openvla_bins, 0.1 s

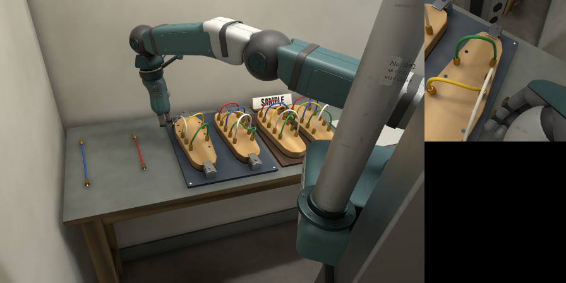R -136 -82 970, 6 38 92, 11 92 -38, 22, tips 15 28 124, 21 65 126, 4 65 125. Base. Camera 612, 6 -79 -61

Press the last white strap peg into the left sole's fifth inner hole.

132 131 133 128 128 128 59 128 128 128 128 128 128 128 128 128 128 128 128
